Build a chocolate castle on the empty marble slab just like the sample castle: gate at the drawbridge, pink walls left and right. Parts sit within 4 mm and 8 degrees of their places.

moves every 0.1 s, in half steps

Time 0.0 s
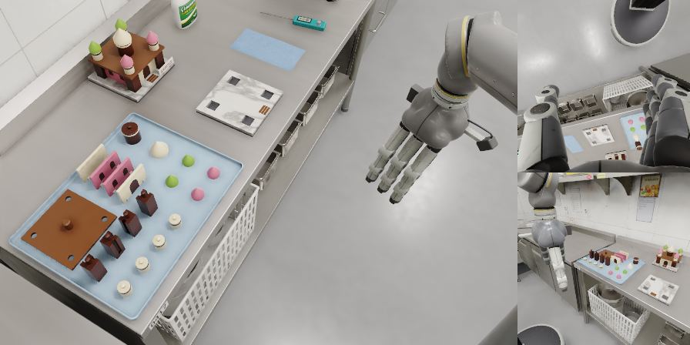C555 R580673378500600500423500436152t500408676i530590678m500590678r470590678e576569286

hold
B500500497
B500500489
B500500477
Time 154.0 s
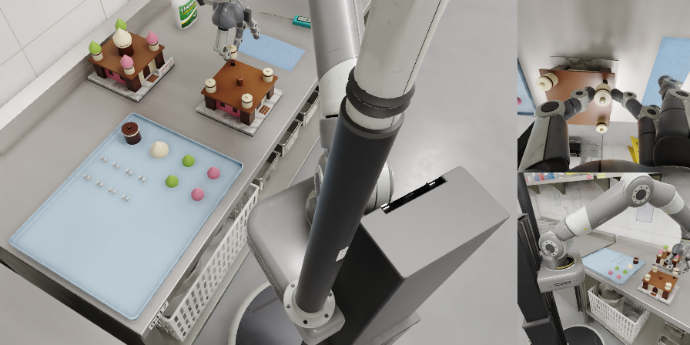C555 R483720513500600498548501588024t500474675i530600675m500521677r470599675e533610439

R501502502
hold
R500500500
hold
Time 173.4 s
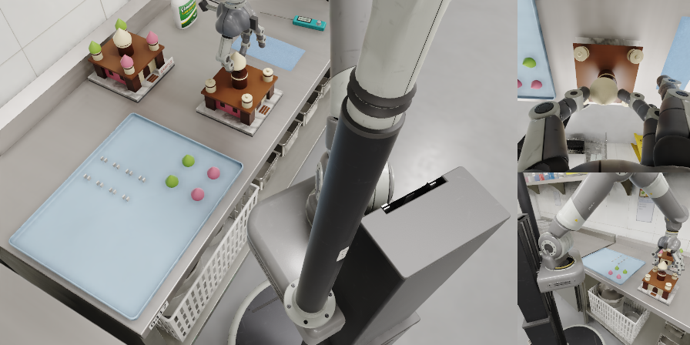C555 R487708491500600500549500587048t500464676i530598675m500534677r470594676e540590423

R509508508
hold
hold
hold
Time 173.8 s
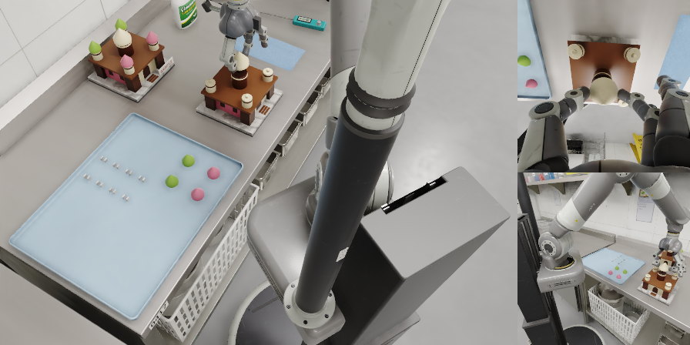C555 R489709492500600500548500588048t500464676i530598675m500534677r470594676e541591424

R498512497500502500500
R496524495
R498526497
R500522500
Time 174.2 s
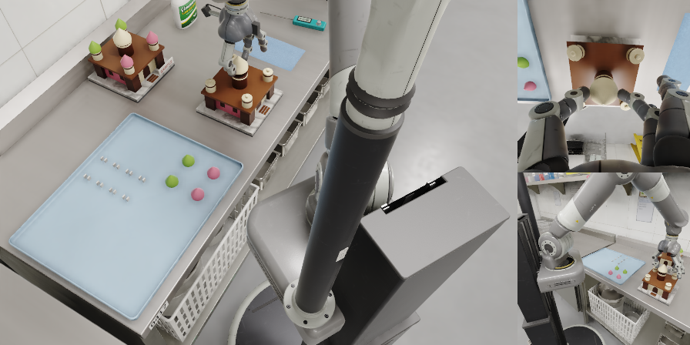C555 R488713492500600500549500587048t500464676i530598675m500534677r470594676e540592425

R500518500
R500516500
R500510500
hold
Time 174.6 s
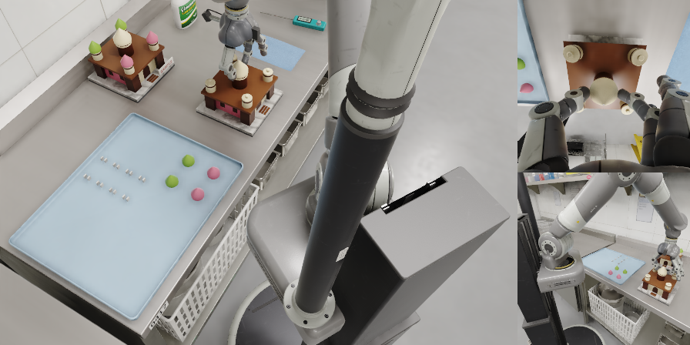C555 R488717492500600500549500587048t500464676i530598675m500534677r470594676e540594427

hold
Rt500509498m500488498
Rt500503499m500496499
Rt500499500m500501500
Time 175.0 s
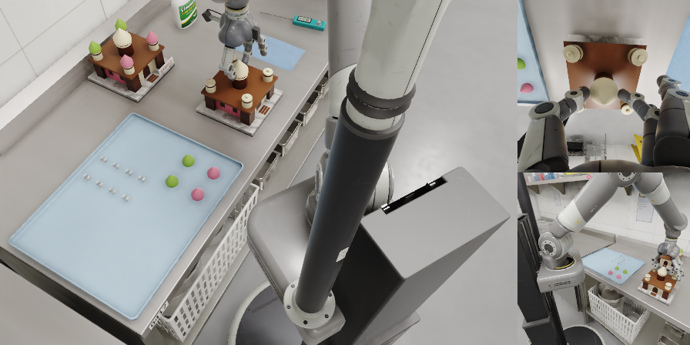C555 R488717492500600500549500587048t500464676i530598675m500535678r470594676e540594427

Rt500498500m500502500
Rt500496500m500502500
Rm500502500
Rt500497500m500502500
Ri500508496r500509496
R500498500t500495500i500515491m500504500r500519490
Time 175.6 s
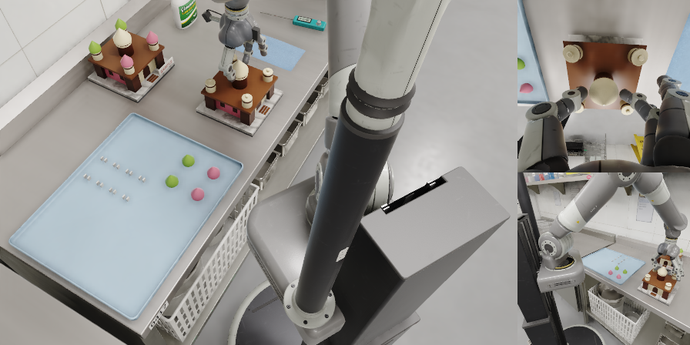C555 R488717492500600500549500587056t500459676i530600675m500539678r470596675e540594427

R500488500i500515491m500504500r500520488
R500476500i500512491r500516489
R500470500i500510492r500512490
R500472500i500509492m500501500r500509493
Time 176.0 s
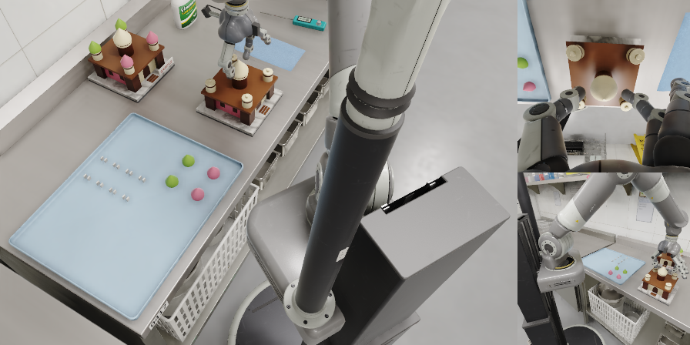C555 R488714492500600500549500587063t500455676i530615665m500542678r470617663e540592425

R500484500i500508494
Rr500503498
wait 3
Rt500499501m500501501
Rt500492503m500508503
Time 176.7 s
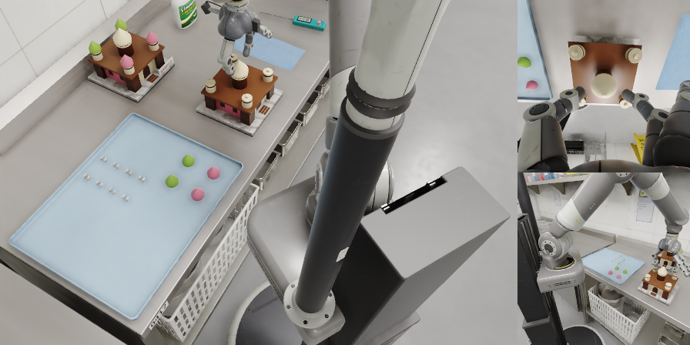C555 R488711492500600500549500587064t500455676i530624657m500543678r470625657e540591424

Rt500477505m500522504
Rt500463502m500534502
Rt500462498m500533499
Rt500473496m500526496
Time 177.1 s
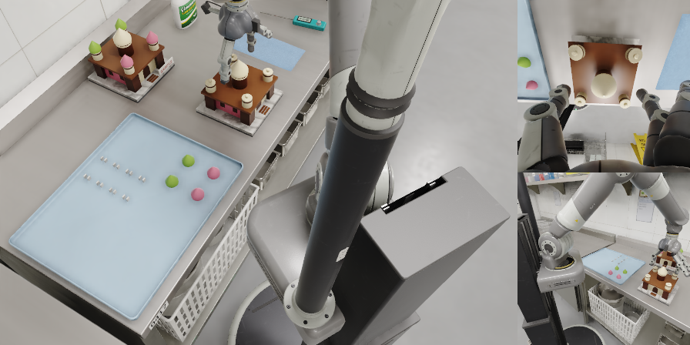C555 R488711492500600500549500587121t500427680i530624657m500571682r470625657e540591424

Rt500487496
Rt500494498m500506498
Rt500498498
R502498499t500503499m500496499
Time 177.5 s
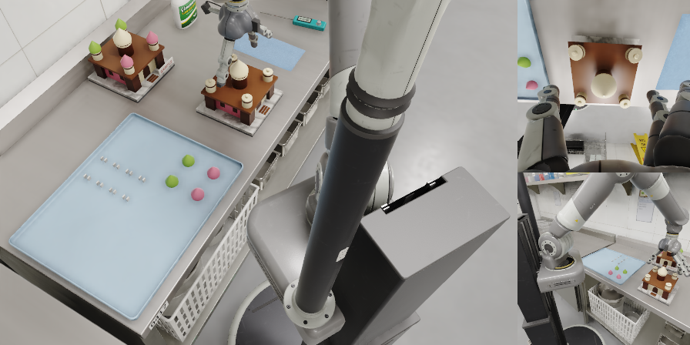C555 R488711492500600500549500587152t500408676i530624657m500590678r470625657e540591424

R500488497500502500500t500512500m500488500
R497476490500504500500m500489500
R492468468500510500500t500510499m500489499
R488468446500518500500t500508499m500489499
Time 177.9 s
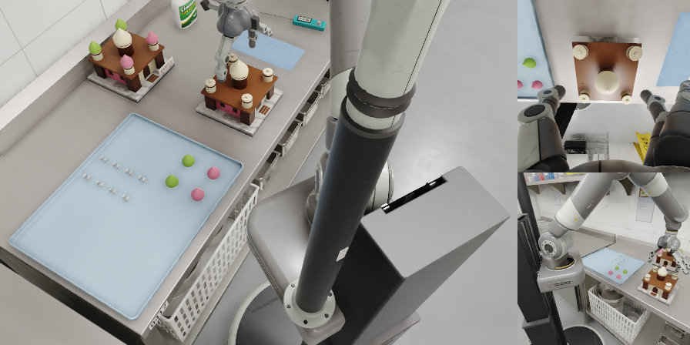C555 R488706489500600500552500585133t500420677i530624657m500576678r470625657e540588420

R482478422500526500500t500507500m500489500e497462451
R477492406499530498500t500506499m500487500
R476506402497532500500t500507499m500487500
R476514402498532501500t500507499m500488500
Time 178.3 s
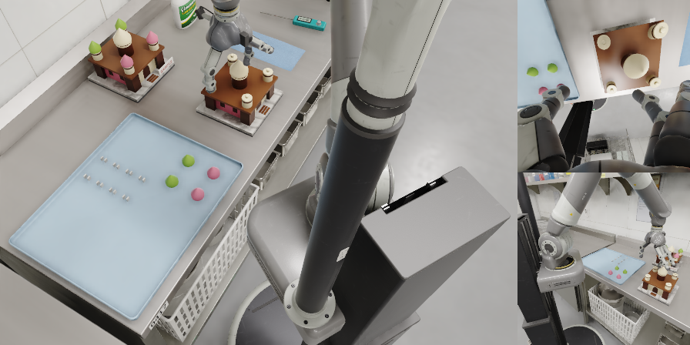C555 R483704470500600500570500572109t500428676i530624657m500561678r470625657e538580409

R479524402500532500500t500508500m500488500
R478532405500530500500t500509500m500488497
R478540408498530501500t500510500m500488493
R479546412497528500500t500510500m500487486
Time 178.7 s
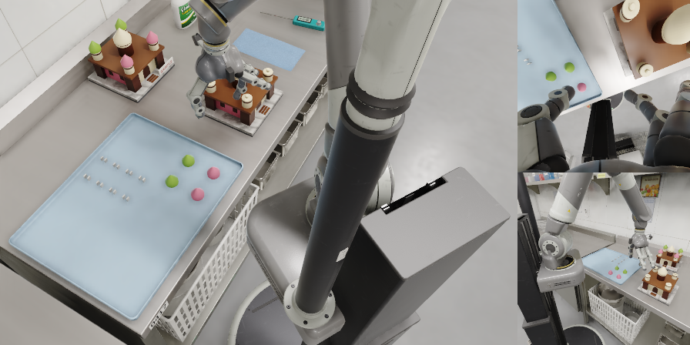C555 R479710451500600501583500555088t500436676i530624657m500547676r470625657e533575400

R481554418499526498500t500510500m500489485
R482562422500526500500t500510500m500496492
R484572431498524501500t500510497m500498496e464516519
R486580440498520501500t500512490e456526528
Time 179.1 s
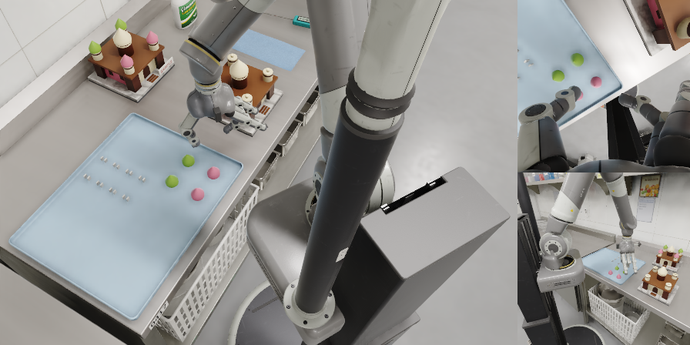C555 R474723433501600500593499537064t500447676i530624657m500535661r470625657e525577401

R491584456501514502500t500512486e447532529
R493580472501508502500t500511488m500499499
R496560485500504500500t500505499i500498502m500495498r500499501
R499538496t500496504i500500499m500499500r500500499
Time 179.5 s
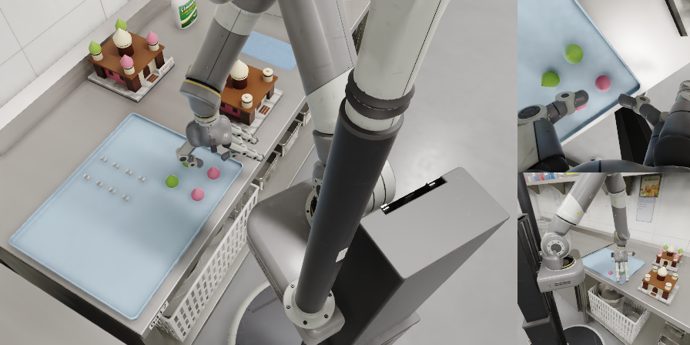C555 R472740425500600499596500528047t500463662i530624657m500533660r470625657e514585408

R502516499t500499500m500501501
Rt500502496i500501499m500501501r500501499
Rt500504497i500501499m500496498r500501499
Rt500502496i500504496m500501500r500504496
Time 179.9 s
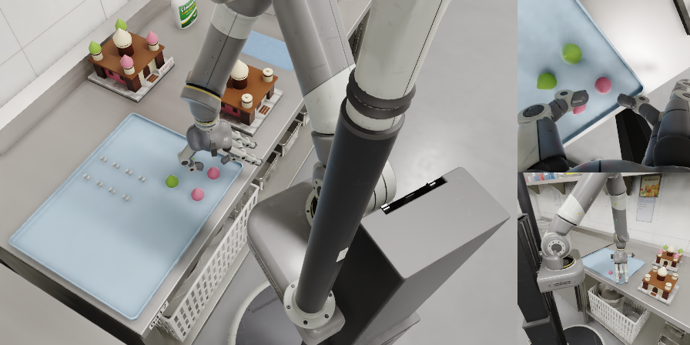C555 R472744424500600500596500528043t500464661i530620661m500531659r470620661e512586408

Ri500505496r500505496
hold
R500506500i500504496r500504496
R497514500501500502500i500501499r500501499
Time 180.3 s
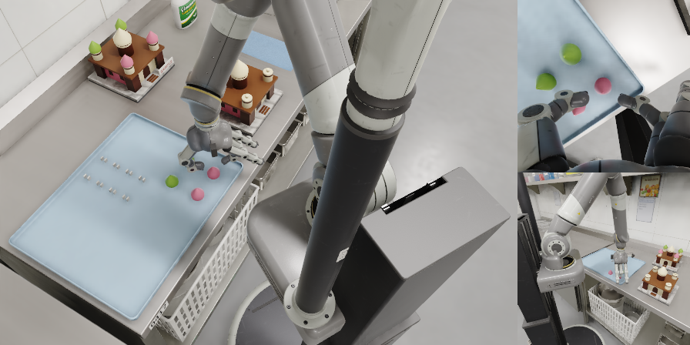C555 R472745424500600500596500528045t500465658i530625657m500533660r470625657e512586409

R497528500
R499544498
R500546500
R500534500
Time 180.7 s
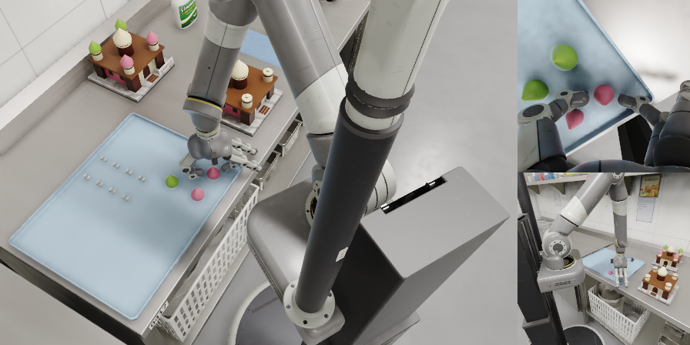C555 R472753424500600500596500528045t500465658i530625657m500533660r470625657e505591411

R502518499
R502506499
hold
hold
Rt500507500m500492501
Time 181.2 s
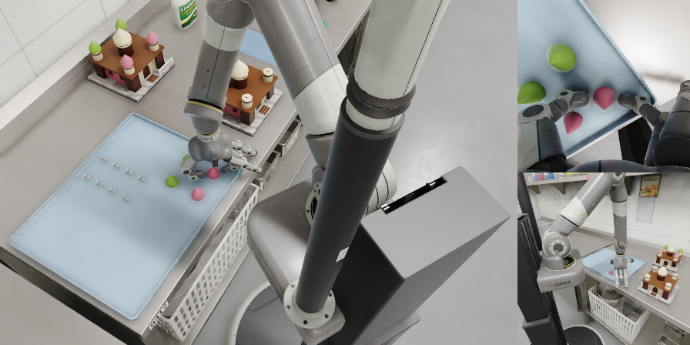C555 R472754424500600500596500528045t500465658i530625657m500533659r470625657e504592412

Rt500510500m500489501
Rt500512500m500489501
Rt500502499i500499501m500499499r500499501
Rt500502498i500495505m500497498r500495505
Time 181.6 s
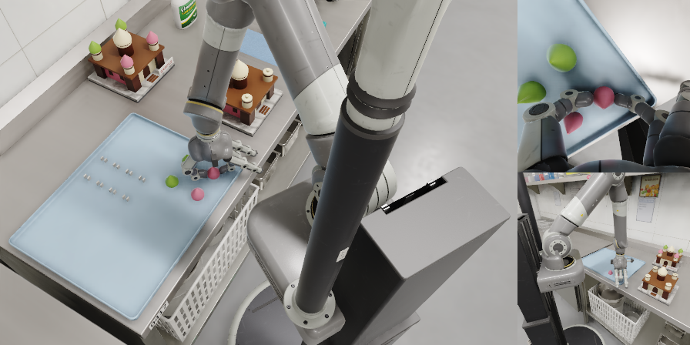C555 R472754424500600500596500528031t500472659i530625657m500526660r470625657e504592412

Rt500503497i500493506m500494496r500493506
Ri500492507r500492507
Rt500505499i500491507m500493498r500491507
Ri500493505r500493505
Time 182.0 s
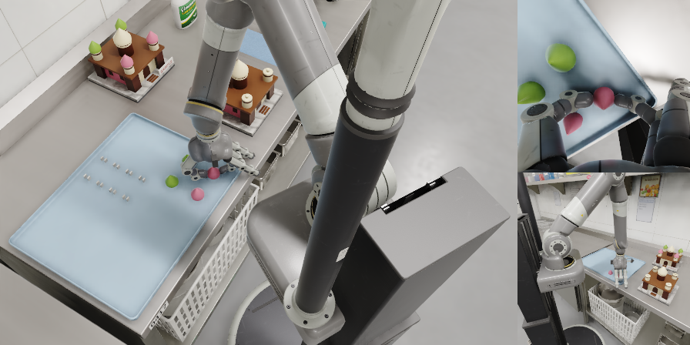C555 R472755424500600500596500528031t500471657i530616664m500526659r470615665e503593412

Ri500493505r500494504
R500502500500500500500
Ri500493505r500495503
Ri500493505r500494504
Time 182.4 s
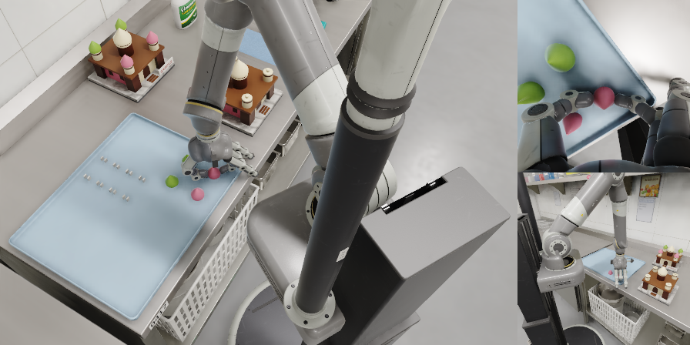C555 R472755424500600501596499527031t500472658i530614666m500526659r470610669e503592411

hold
R497500500
hold
hold
R498494501i500496503r500497502
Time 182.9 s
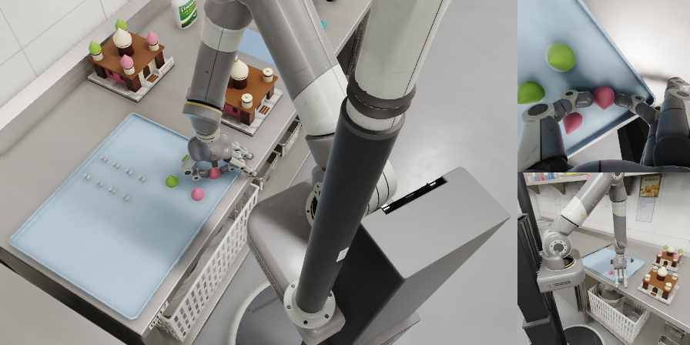C555 R472754424501600501596499527031t500472658i530612668m500526659r470608670e503592411

R498480501
R500458503
R502432503e562458484
R510414515498496501500e578452479
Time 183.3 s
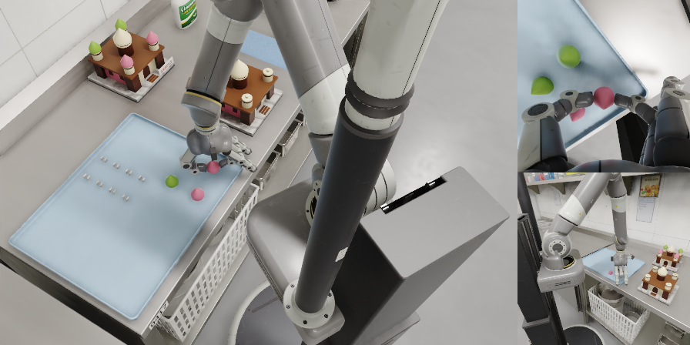C555 R472748425500600501596500528031t500472658i530607671m500526660r470606672e511586408

R518410532500490500500e582456478
R524416550500484500500e578464482
R531428565497480500500e570476488
R536440574497478500500e559486497
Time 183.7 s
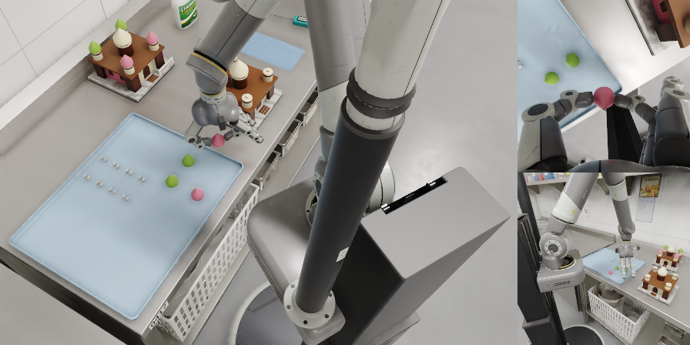C555 R476729433500600501593500536031t500472658i530607671m500526660r470606672e527578403

R541450580497476500500
R543460586499474498500
R545468589500474500500
R546476591500474500500
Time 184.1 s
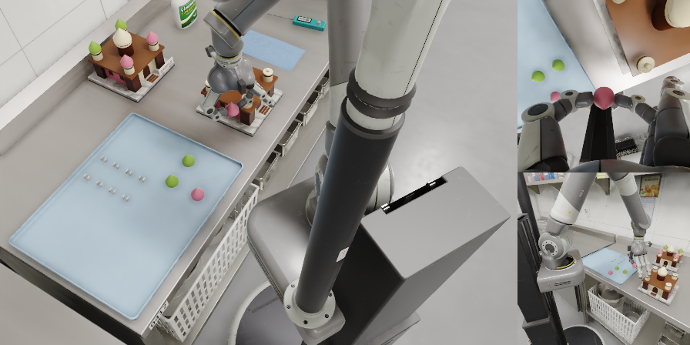C555 R486718453499600500583500555031t500472658i530607671m500526660r470606672e537578405

R546482591500474500500
R545486592500472500500e534524540
R545490592499472498500e535528544
R546496591500472500500
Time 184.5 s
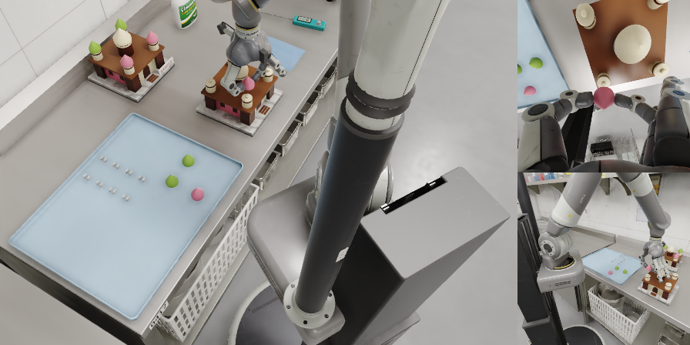C555 R497714473500600499570501572031t500472658i530607671m500526660r470606672e544583414

R548502592500472500500
R545508589502474499500
R541514585502476499500
R532516566502480499500
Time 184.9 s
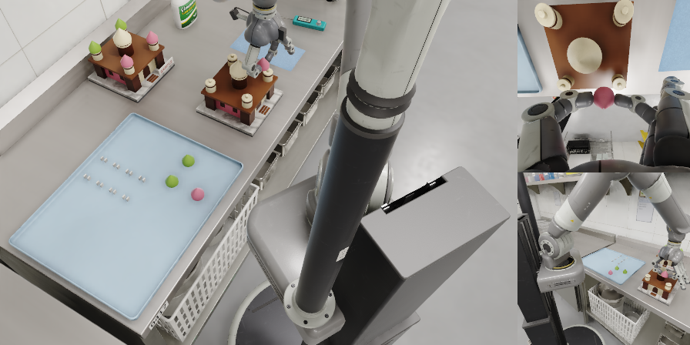C555 R507716493500600499554501584031t500472658i530607671m500526660r470606672e550591424

R521518539500488500500
R509514518501494502500
R504506505503498500500
hold
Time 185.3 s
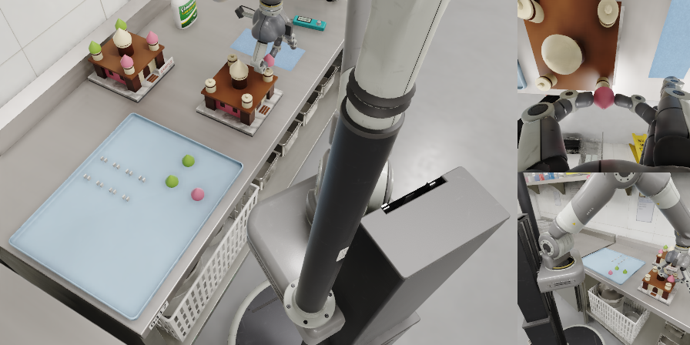C555 R510719498499600499548501588031t500472658i530607671m500526660r470606672e551595428

hold
hold
R499514498502500499500
R498526497
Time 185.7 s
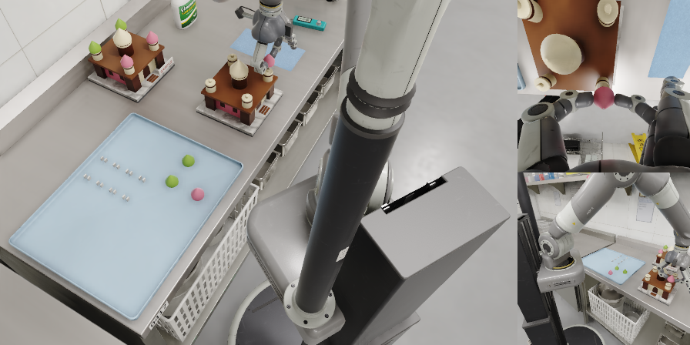C555 R510720498500600500548500588031t500472658i530607671m500526660r470606672e551595428

R498526497e503514513
R498522501
R500520500
R500516500
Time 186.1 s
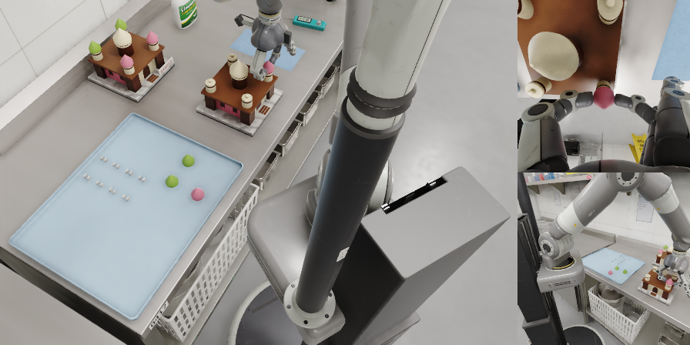C555 R510725498500600500548500588031t500472658i530607671m500526660r470606672e551597430

R500508500
R500502500
hold
hold
Rt500502500m500496499
